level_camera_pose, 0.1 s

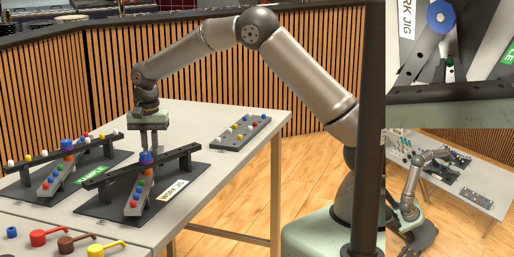R -143 549 1389, 0 100 0, -99 0 12, 15. Base. Camera 1422, -1 33 94, 100 4 0
R464637597500600500401500512015 B500500500

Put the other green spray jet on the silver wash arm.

R464638597500600500401500511000
